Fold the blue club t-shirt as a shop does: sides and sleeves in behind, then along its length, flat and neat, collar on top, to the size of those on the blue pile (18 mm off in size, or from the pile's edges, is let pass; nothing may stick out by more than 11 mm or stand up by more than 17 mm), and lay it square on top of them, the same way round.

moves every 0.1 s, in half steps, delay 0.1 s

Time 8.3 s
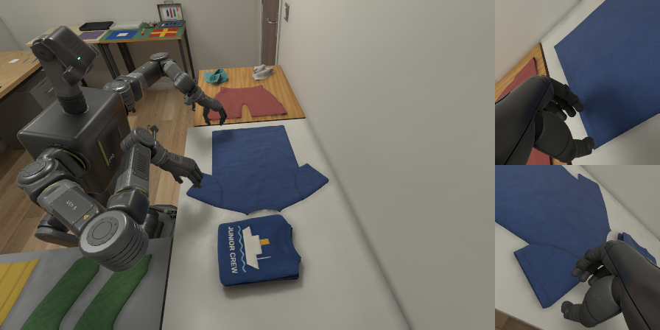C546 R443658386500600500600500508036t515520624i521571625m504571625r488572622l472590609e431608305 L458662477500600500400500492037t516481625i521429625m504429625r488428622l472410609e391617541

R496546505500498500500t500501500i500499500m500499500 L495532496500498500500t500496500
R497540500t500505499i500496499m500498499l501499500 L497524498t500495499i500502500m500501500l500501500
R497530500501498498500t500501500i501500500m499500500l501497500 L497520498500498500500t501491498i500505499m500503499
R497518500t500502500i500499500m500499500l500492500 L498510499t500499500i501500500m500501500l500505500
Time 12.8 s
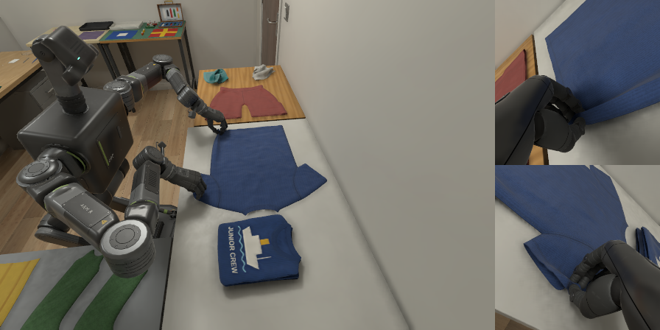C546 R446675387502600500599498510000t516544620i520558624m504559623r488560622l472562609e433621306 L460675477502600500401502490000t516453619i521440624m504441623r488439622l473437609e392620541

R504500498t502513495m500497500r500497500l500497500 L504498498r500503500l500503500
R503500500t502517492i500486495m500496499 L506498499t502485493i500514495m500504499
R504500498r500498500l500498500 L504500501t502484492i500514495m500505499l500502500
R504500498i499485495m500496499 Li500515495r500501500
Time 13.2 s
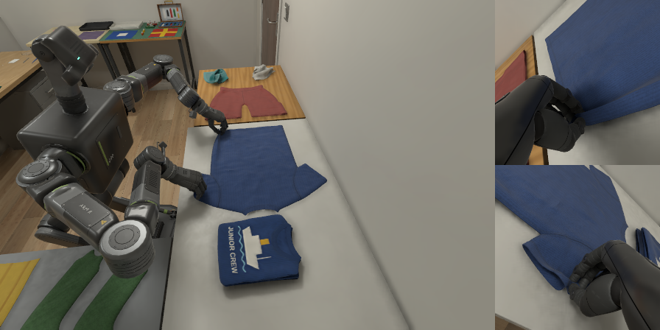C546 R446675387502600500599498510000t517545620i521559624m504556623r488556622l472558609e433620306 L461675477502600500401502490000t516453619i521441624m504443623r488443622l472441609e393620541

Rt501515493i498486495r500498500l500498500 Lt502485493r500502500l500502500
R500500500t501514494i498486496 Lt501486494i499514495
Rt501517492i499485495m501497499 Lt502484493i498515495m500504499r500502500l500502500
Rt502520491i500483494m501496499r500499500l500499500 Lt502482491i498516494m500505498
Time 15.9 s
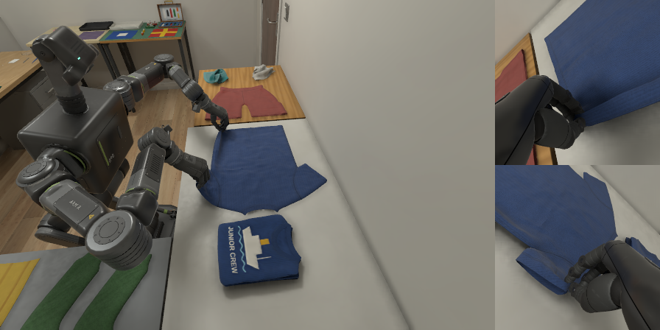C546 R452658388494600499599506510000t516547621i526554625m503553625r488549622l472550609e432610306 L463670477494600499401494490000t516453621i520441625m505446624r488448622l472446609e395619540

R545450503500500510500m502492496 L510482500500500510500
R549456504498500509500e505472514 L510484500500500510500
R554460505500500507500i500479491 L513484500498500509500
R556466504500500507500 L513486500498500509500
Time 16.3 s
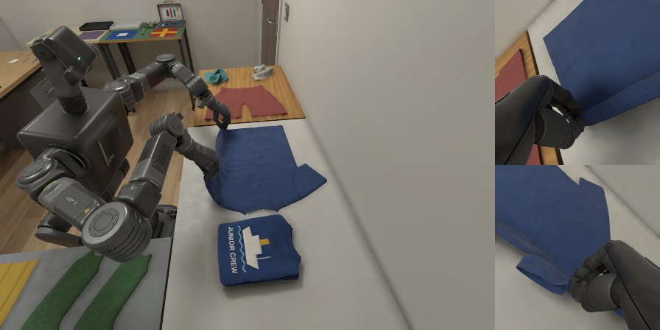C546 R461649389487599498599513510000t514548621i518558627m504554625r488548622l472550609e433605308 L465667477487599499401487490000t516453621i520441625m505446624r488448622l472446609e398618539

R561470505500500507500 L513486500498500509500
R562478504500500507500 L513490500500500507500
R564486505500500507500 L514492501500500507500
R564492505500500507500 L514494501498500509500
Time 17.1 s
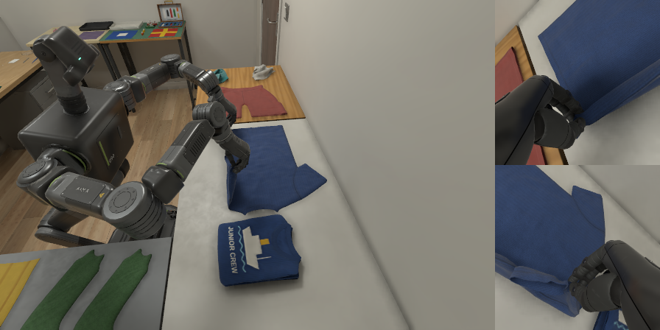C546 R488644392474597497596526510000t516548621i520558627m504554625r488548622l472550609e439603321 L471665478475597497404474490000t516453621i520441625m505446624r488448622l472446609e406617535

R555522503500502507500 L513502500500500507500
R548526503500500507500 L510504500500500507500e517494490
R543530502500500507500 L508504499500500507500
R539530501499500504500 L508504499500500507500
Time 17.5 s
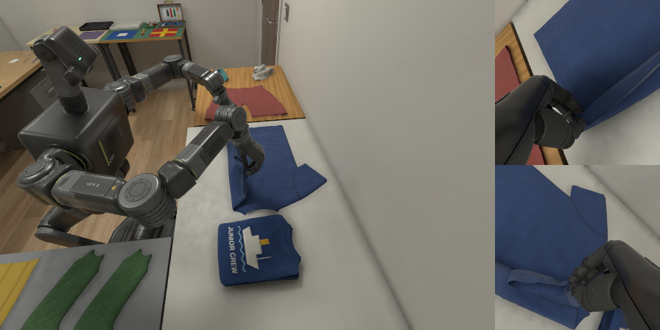C546 R497649392469595497595531510000t516548621i521558627m504554625r488548622l472550609e442605327 L473666478470595497405470490000t516453621i519441625m504446624r488448622l472446609e408617534

R533528502499500504500 L507506498500500507500
R526526502499500504500 L504506501500500507500
R519524501 L504506501
R512518501500500503500 L503502500500500503500
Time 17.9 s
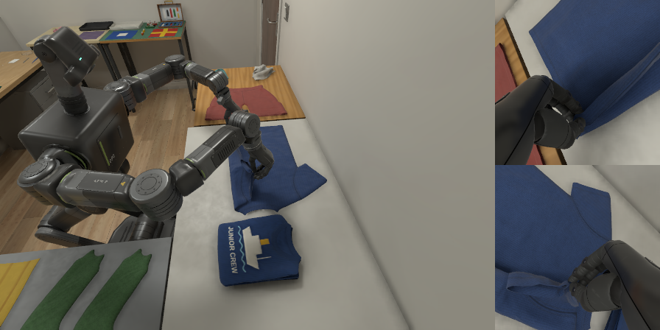C546 R503655393466594496593534510000t516548621i521558627m504554625r488548622l472550609e444608333 L475667478466594496407466491000t516453621i519441625m504446624r488448622l472446609e411617533

hold
hold
hold
hold
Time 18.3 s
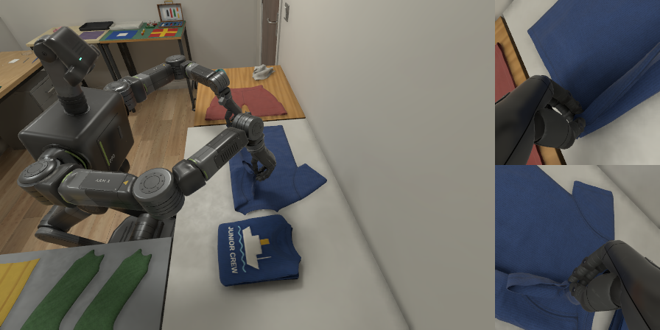C546 R504657393465594496593535510000t516548621i521558627m504554625r488548622l472550609e444610335 L475667478465594497407465491000t516453621i519441625m504446624r488448622l472446609e412617532

R500498497
hold
R501500498 L498498499499500502500
R503504500499500502500 L501498498499500504500
R508508499 L504500498498500509500
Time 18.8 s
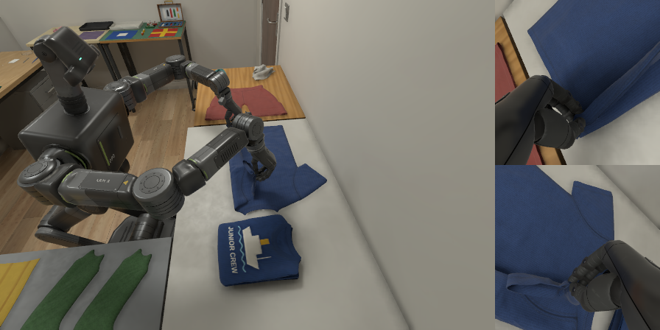C546 R505657393465594496593535510000t516548621i521558627m504554625r488548622l472550609e444610335 L475667478465593496407465491000t516453621i519441625m504446624r488448622l472446609e411617532

R513512500499500504500 L508500499499500514500
R517516497 L510500500498500516500
R517520500501500506500 L510500500500500517500
R517522497499500504500 L510502500499500519500
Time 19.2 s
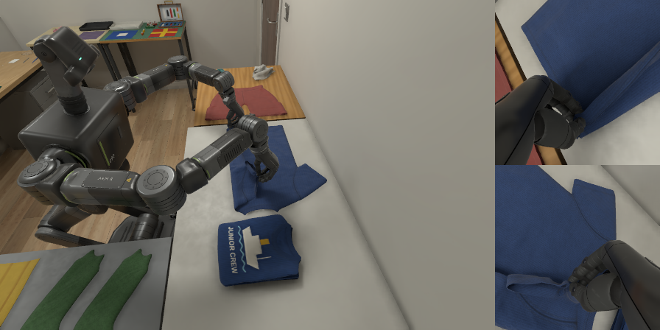C546 R507659394463593496592538509000t516548621i521558627m504554625r488548622l472550609e445611339 L476668478457590495410457491000t516453621i519441625m504446624r488448622l472446609e415617530

R516524499500500507500 L513502500497500520500
R516526499 L513504500497500520500
R513528500499500504500 L512504501499500519500
R511526498499500504500 L510506500499500519500
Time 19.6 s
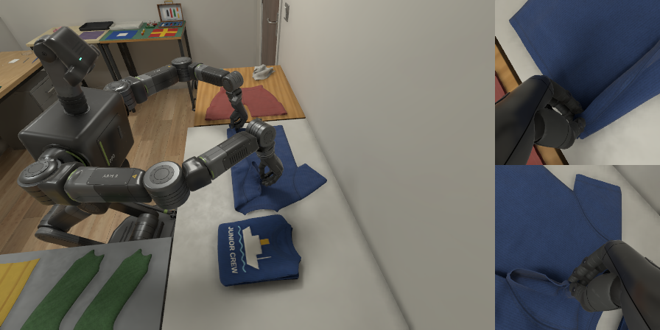C546 R511664394459591496590542509000t516548621i521558627m504554625r488548622l472550609e446614345 L479668478445584494417445492000t516453621i519441625m504446624r488448622l472446609e420618526

R507524498499500504500 L508504499500500517500
R504520498499500504500 L506504499499500514500
R502516497 L504504498500500510500
R501508498 L501502498500500507500
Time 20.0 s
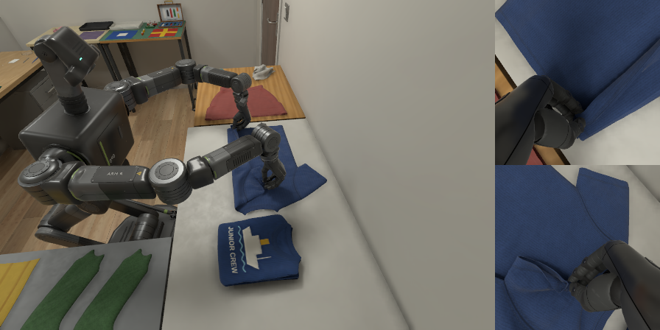C546 R513670394456590495589544509000t516548621i521558627m504554625r488548622l472550609e446616350 L480670479436576493424436492000t516453621i519441625m504446624r488448622l472446609e425618522

R498502499500500500500
hold
hold
hold
hold
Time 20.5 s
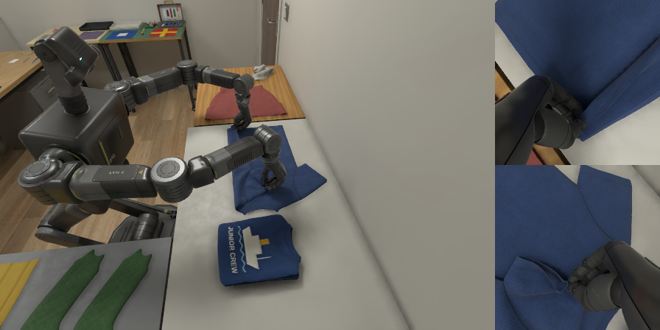C546 R513671394455589495589545509000t516548621i521558627m504554625r488548622l472550609e446617351 L481670479433574493426433492000t516453621i519441625m504446624r488448622l472446609e427619521

hold
R495498496
hold
R497498498
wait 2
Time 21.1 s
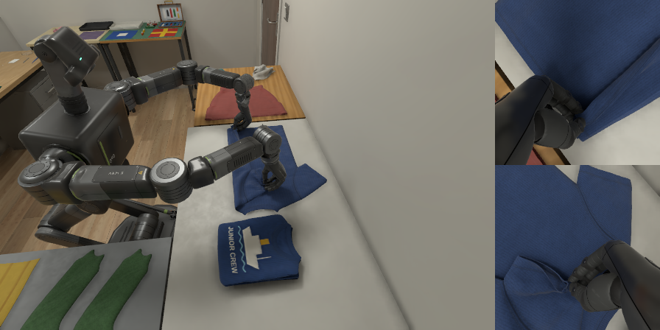C546 R513671393455589495589545509000t516548621i521558627m504554625r488548622l472550609e446617351 L481670479433574493426433492000t516453621i519441625m504446624r488448622l472446609e427619521

L503498500
L506498499
L508498499
L510498500
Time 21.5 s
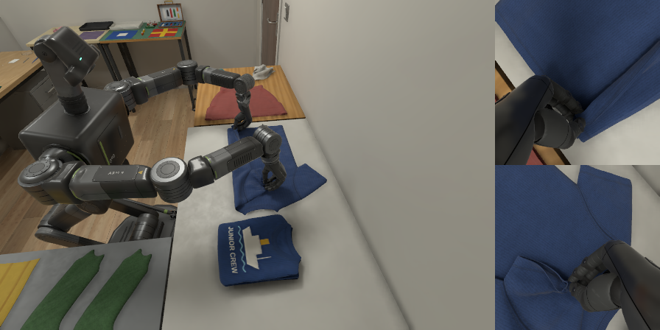C546 R513671394455589495589545509000t516548621i521558627m504554625r488548622l472550609e446617351 L482670479433574493426433492000t516453621i519441625m504446624r488448622l472446609e427619520

L510498500
L508498499
Rt502514493i499483493m500494497r500502500l500502500 L506496499t502487494i501515495m500504498r500499500l500499500
R498496499501500496500t500501500i500492497m500499499r500506500l499505500 L503494500t500501500i501506498m500498500r500494500l500494500
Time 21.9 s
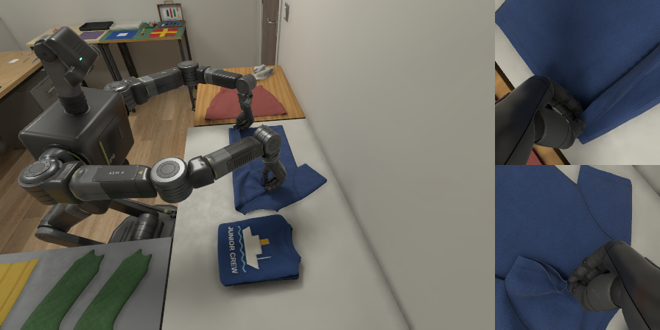C546 R513671394455589495589545509000t516548621i521558627m504554625r488548622l472550609e446617351 L484670479433574493426433492000t516453621i519441625m504446624r488448622l472446609e428619519

R500494497502500494500t499487503i501501499m500506500r500509500l499512500 L503494500t499512503i501500499m500494501r500492500l499492500
R501492498500500493500t499488503i500498498m500503500l500506500 L504494498t499513504l500494500
R501492498500500493500t499483503i500504499m500508500r500508500l501507500 L504492498t499517503i500494500m500493501r500493500l500493500
R503494500502500491500t500494501i500502500m500502500r500504500l501502500 L504492498t500507501i500496501m500497501r500496500l501496500
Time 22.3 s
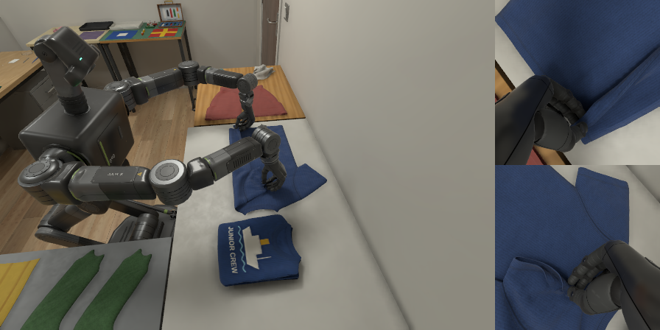C546 R514671394458591495590542509004t515539624i521557625m504558625r488556622l472560609e446617349 L485670479433574493426433492006t515462623i521441625m504441625r488441621l472439609e429619518

R502494497502500491500t500493500i500507500m500506500r500507500l500507500 L503492500t500506500i500494501m500494500r500494500l501494500
R501494498502500491500t500500499i500502500m500501500r500503500l500503500 L504492498t500501500i500498500m500498500r500498500l500498500
R501494498500500493500t500494500i500507500m500506500r500507500l500507500 L503492500t500505500i500494500m500494500r500494500l500494500
R501494498500500493500t500494500i500507500m500506500r500506500l500507500 L503494500i500496500
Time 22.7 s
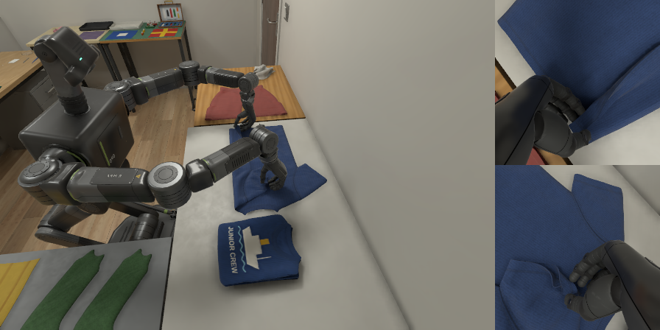C546 R515670394464593496593537510018t515530624i521563625m504563625r488564622l472565609e446616346 L486669479433574493426433492022t515472625i521435625m504435625r488435621l472433609e430618517

R506492499502500491500 L504492501501500496500
R507490500503500490500i500502500 L508490499502500491500
R510490500502500487500 L511488498501500486500
R513488500502500484500 L513486500500500483500
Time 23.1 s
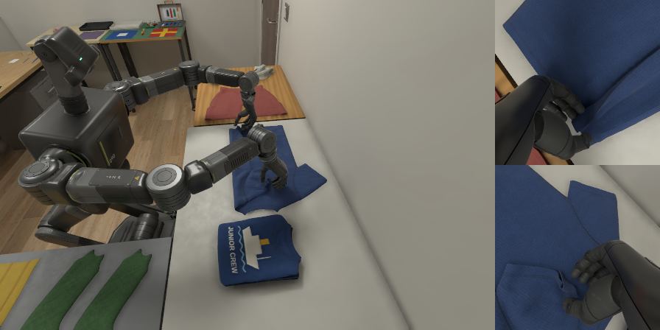C546 R516669394468595497594532510030t515525624i521569625m504569625r488569622l472572609e446616344 L487668479435576493424435492029t515475625i521431626m504431625r488430622l472428609e430618517

R514488498501500481500 L514484501501500481500e491488508
R513486500501500481500 L514484501503500482500
R510488500503500482500 L513486500503500482500
R510490500502500487500 L510492500502500487500
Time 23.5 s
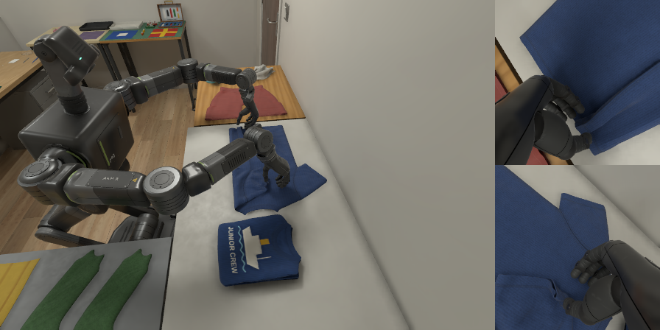C546 R520667394481598497598519510030t515524624i521569625m504569625r488570622l472572609e445615340 L491666480446584495417446492029t515475625i521431626m504431625r488430622l472428609e428616519

R506494499502500491500 L506494499
L501496498500500497500
hold
hold
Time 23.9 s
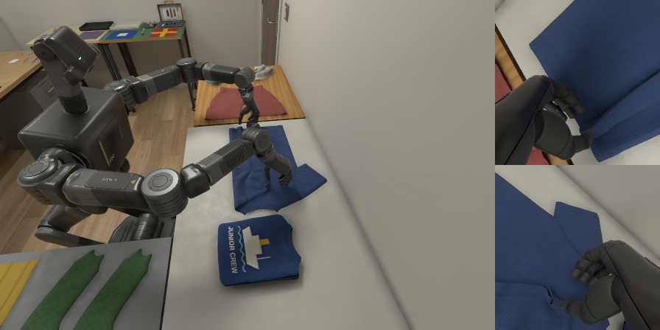C546 R522666394486599498598514510030t515524624i521569625m504569625r488570622l472572609e445615339 L493665480450586495414449491029t515475625i521431626m504431625r488430622l472428609e427616520

hold
R491496498500500497500t501502500m500499500r500498500l500498500 L491496498500500493500t500498500i500502500m500502500r500502500l500502500
R484494498500500493500t501507499i500497500m500498500r500496500l500495500 L484494495502500487500t500496500i500503500m500503500l500503500
R474492498501500488500t500504500i500496500m500496500 L474492495504500478500t500495499m500501499r500504500l500504500
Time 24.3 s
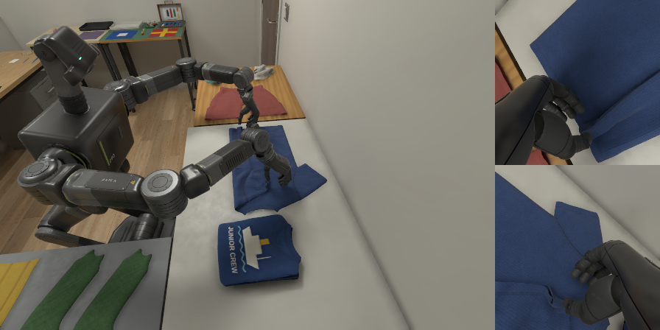C546 R521666394487599498599513510028t515526624i521569625m504569625r488568622l472571609e445615338 L492665480452588495413452491027t515474625i521432626m504432625r488431622l472429609e427616521

R467492498502500487500t500506499m500498500r500496500l500496500 L468492493503500472500t501490498i500505499m500502499r500505500l500504500
R462494497504500485500t500500501i500499500m500498500r500498500 L462496491503500465500t500499500i500501500m500502500l500503500
R461496499502500484500t500502500i500496500m500495500r500496500l500496500 L459500492505500464500t500495499i500504499m500502500r500504500l500504500
R458504499503500482500t500502500 L457504491504500461500t500502501i500501500r500502500l500502500
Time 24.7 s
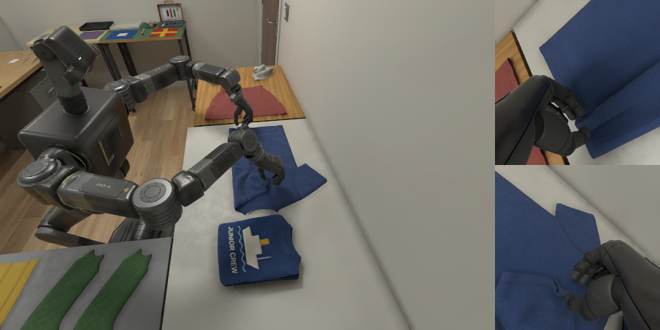C546 R516665394497600500599503510020t515530624i521565625m504565625r488564622l472566609e443614330 L487665479470595497405470490018t515468624i521436625m504434625r488436622l472434609e418616528

R457508498501500481500t500503500i500496500m500496500 L459510492504500461500t500499500i500504500m500504500r500502500l500502500
R461516499503500482500t500506498i500498499m500499499r500499500 L464518491503500462500t500500501
R467522498502500484500t500501500i500499500m500499500 L470524493503500462500t500500501i500500501m500501500l500501500
R477528498502500484500t500502500i500499500m500499500 L476526495503500465500t500494499i500502500m500501500
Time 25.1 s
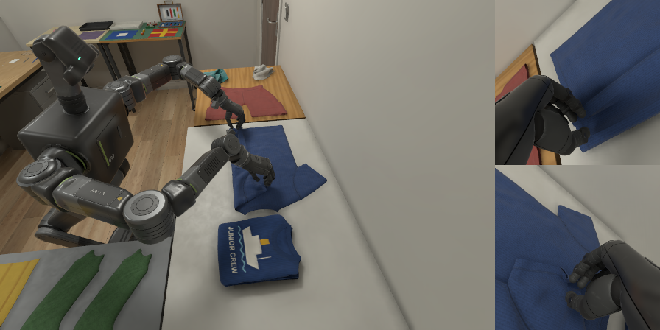C546 R509667395509600501599491510010t515535623i521560625m504561625r488561622l472563609e441615322 L480668478496600500401496490013t515467624i521440625m504438625r488439622l472437609e407619535

R484526498501500486500t501507498i500496499m500497499 L482526497504500468500t500499500i500501500m500502500
R490524500501500488500t500499500i500500501m500500501 L490522497502500474500
R496518499502500491500t499493501i500504500m500504500r500503500l500503500 L494516498501500481500t500505500i500497500m500499500r500498500l500498500
R500508500501500498500t499492502i500505501 L500508497500500493500t500504500
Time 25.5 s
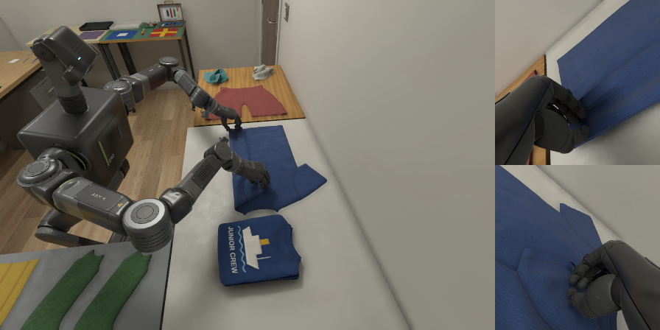C546 R506673395518598502598482510008t516537623i521560625m504560625r488561622l472563609e440619319 L479673477516599501402517490011t515466624i521440625m504440625r488439622l472437609e400622538

R506502499501500506500i500503500m500503500 L504502498500500503500i500497500m500497500r500498500l500498500
R508498499500500510500t500493501i500504500m500504500r500504500l501503500 L507498498500500507500t500505500i500497500m500496500r500497500l500497500
R508500499498500509500i500502500m500502500r500502500 L507498500500500507500t500506500i500497500r500497500l500497500
R507500498498500506500t500490500i500505500m500505500r500505500l500505500 L507498500500500507500t500508500i500496500m500496500r500495500l500495500
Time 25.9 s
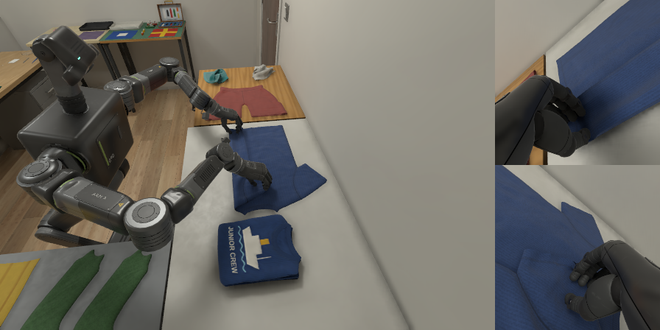C546 R507673395515599502598485510020t515530624i521565625m504565625r488566622l473567609e440620320 L479673477516599501402516490019t515470624i521436625m504436625r488435621l472433609e400622538

R506500499498500506500t500493500i500502500m500502500r500502500l500502500 L504498501r500497500l500497500
R506500499t500488500i500506500m500506500r500506500l500506500 L506498499499500504500t500508501i500495500m500495501r500496500l500496500
R506498499499500504500t500491500i500503500m500503500r500503500l500503500 L506498499499500504500t499507501r500497500l500497500
R506498499500500503500t500487500i500507500m500507500r500506500l500507500 L506498499t499508501i500495500m500495500r500495500l500495500
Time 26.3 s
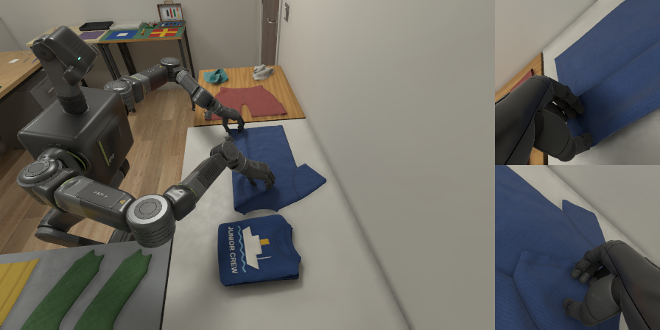C546 R509673395511599501599489510033t515522624i521570625m504570625r488571622l473573609e441619322 L481674478512599501401512490032t515478624i521431625m504431625r488431622l472429609e401622537

R506500499500500503500t500491500i500503500m500503500r500503500l500503500 L503498500500500503500i500497500m500497500e508492496
R507500500500500503500t500489500i500506500m500506500r500506500l500506500 L504498501500500503500t500507500i500496500m500496500r500495500l500495500
R506500499500500503500 L506498499500500503500r500498500l500497500
R507500498t500490500i500506500m500506500r500506500l500506500 L506498499t500507499i500495500m500495500r500496500l501496500
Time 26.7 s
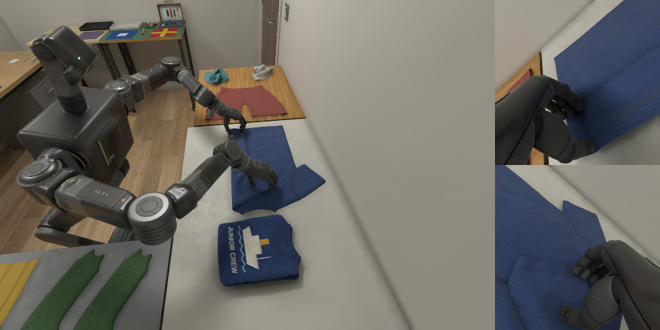C546 R510673395509600501599491510049t515512624i521576625m504576625r488577622l472579610e441619323 L482674478509600501401509490044t515485625i521426625m504426626r488425622l472423609e403621537

R507498498499500502500t500494500l500503500 L506496499500500503500t500505499i500497500m500497500
R506498499t500492500i500506500m500506500r500506500l500506500 L506498499t500506499i500495500m500495500r500495500l500495500
R506498499499500502500 L506498499t500502500i500496500r500496500
R506498499t500492500i500506500m500506500r500506500l501503500 L506496499500500500500t500500501i500495500m500495500r500495500l500496500
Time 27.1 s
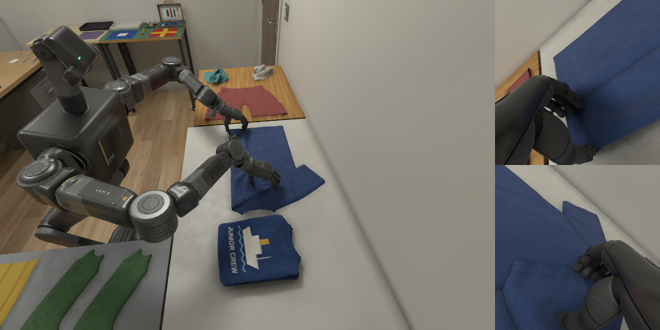C546 R512674395507600500599493510063t515505624i521583625m504583625r488583622l472586610e442618325 L483674478508600501401508490055t515491624i521421625m504421626r488421622l472418609e404621536

R506498499502500501500l500503499 L504496498i500496500r500496500l500497500
R506498499t500493499i500505500m500505500r500505500l500504499 L506496499499500502500t500501500i500496500m500496500r500496500l501498500
R507498498i500505500m500505500r500504500l500504499 L506498499t500501500l500497500
R506498499500500500500t499495500i500505500m500505500r500505500l500505498 L506496499t500503500i500496500m500495500r500496500l500496500
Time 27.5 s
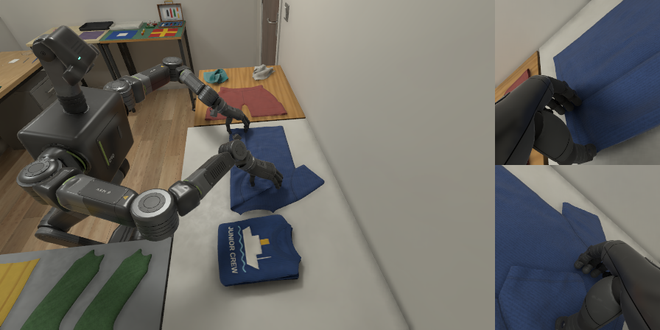C546 R513674395506600501599494510076t515498624i521589625m504589625r488589622l472591609e442618326 L485674478507600500401507490060t515491624i521416625m504416625r488415622l473414609e405621536

R506498499i500504500m500504500r500504500 L504496498502500501500t500502500i500498500m500498500r500498500
R506498499t499496500i500505500m500505500r500505500l500505498 L504496498t500504500i500495500m500495500r500495500l500497499
R506498499500500500500 L503498500l500497499
Rt500499500 L503498500500500500500
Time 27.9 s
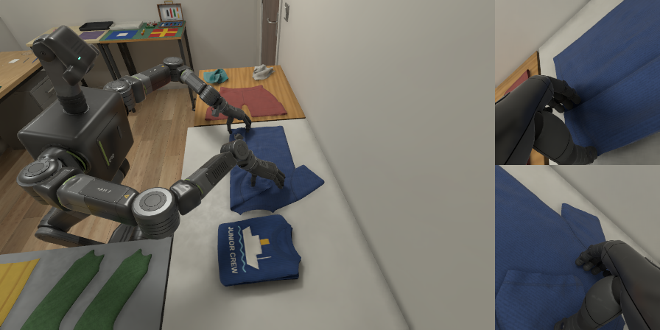C546 R515674395506600501599494510087t515493624i521595626m504595625r488595622l473595607e442619327 L486674478506600501401506490068t515495624i521411625m504411626r488411622l473410609e406621535

R501496498t500501500 L500496500
R500488497500500500500t500502501 L498488499
R498480499t500503501 L498480499
R498470499t500504501 L498470499
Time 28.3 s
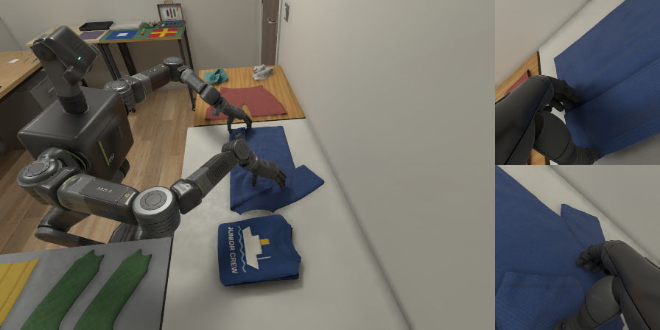C546 R515673395505600500599495510088t515493624i521596626m504596625r488596622l472597606e443618327 L486673478506600501401506490071t515496624i521410625m504410625r488409622l472407608e406621535

R498466499t500503500 L498466499
R498464499t500502500 L497462498
R498464499 L497464498
R498466499 L498468499
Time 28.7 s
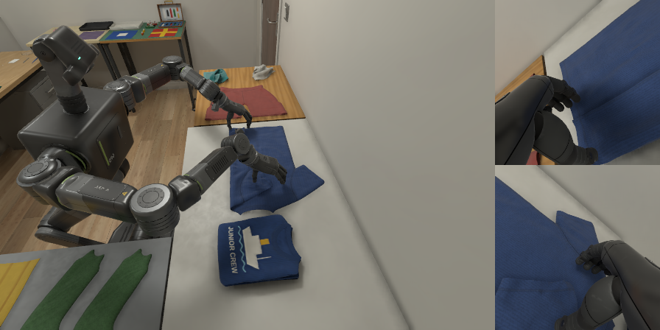C546 R515667395505600500599495510084t515497624i521596626m504596625r488596622l472597606e443615327 L486666478506600501401506490071t515496624i521410625m504410625r488409622l472407608e406619535

R497474498 L500472497
R497484498
hold
L498498499
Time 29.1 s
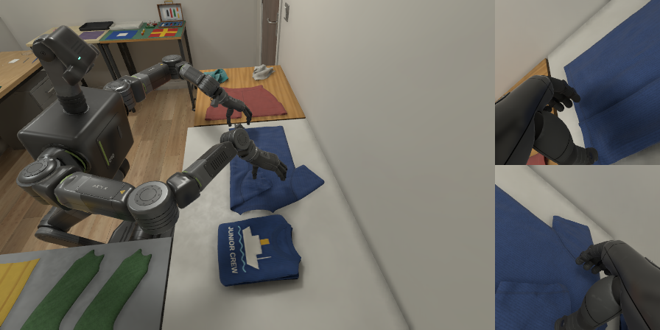C546 R515663395505600500599495510084t515497624i521596626m504596625r488596622l472597606e442613327 L486662478506600501401506490071t515496624i521410625m504410625r488409622l472407608e406618535

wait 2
B503500501
B513502506
B527504512
B540505517
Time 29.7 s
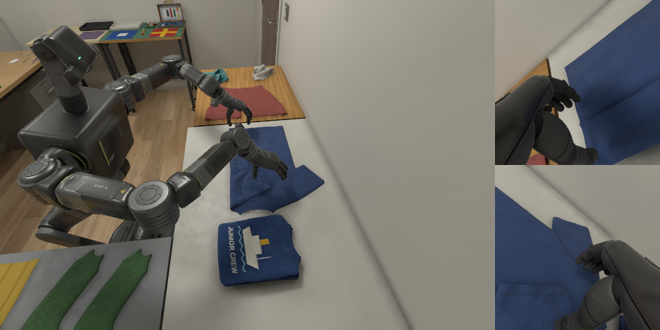C546 R518662397506600501599494511084t515497624i521596626m504596625r488596622l472597606e449613329 L488662480507600501401507489071t515496624i521410625m504410625r488409622l472407608e409618537

L507504500 B548506520
B552507521
B550507521
B544506519
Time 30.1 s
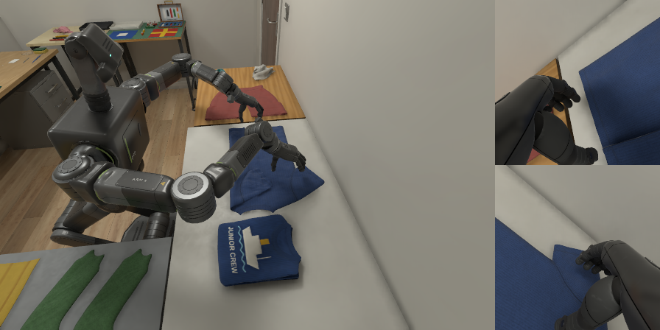C546 R537663408505600501599495516084t515497624i521596626m504596625r488596622l472597606e468613335 L503663488506600501402506484071t515496624i521410625m504410625r488409622l472407608e419618541

B534505515
B521503509
hold
hold
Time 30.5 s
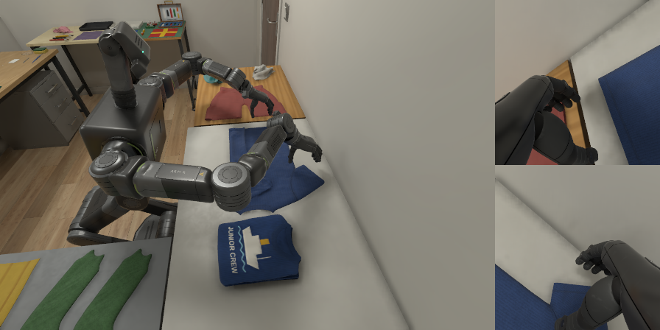C546 R552663418505600501598495520084t515497624i521596625m504596625r488596622l472597606e486613342 L514663497506600501402506479071t515496624i521410625m504410625r488409622l472407608e428618545

hold
hold
hold
hold
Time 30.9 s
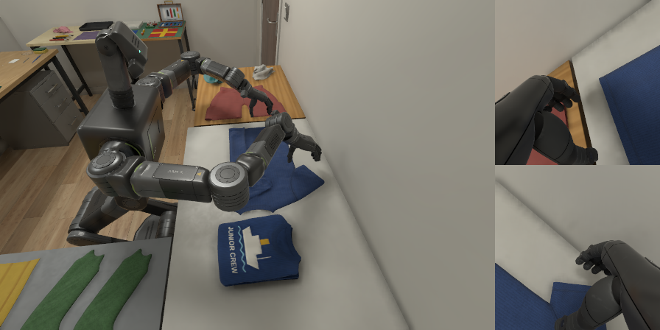C546 R551662417505600501598494520084t515497624i521596625m504596625r488596622l472597606e486613342 L513662497506600501402506479071t515496624i521410625m504410625r488409622l472407608e428618545

hold
R497494498
hold
hold
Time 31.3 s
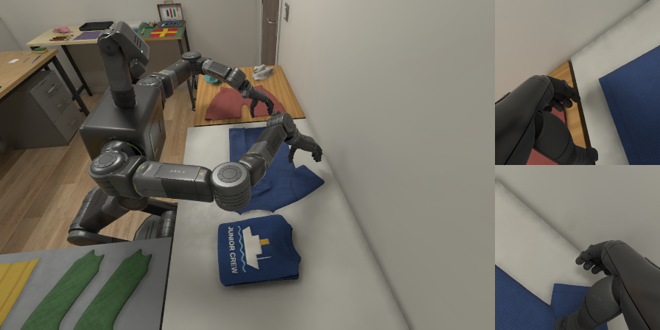C546 R552663418505600501598495520084t515497624i521596625m504596625r488596622l472597606e486613342 L514662497506600501402506479071t515496624i521410625m504410625r488409622l472407608e428618545

hold
R502498494t500503500i500497500m500497500r500497500l500498501 L504496495t500499500r500503500l500503501
R503496490500502500500t500505501m500498500r500495500l500495502 L506496492500502500500t501494500i500503500m500502500r500505500l500505501
R506496485t500501500i500499500m500498500r500499500l500498501 L510494490t500498500i500502500r500502500l500501500
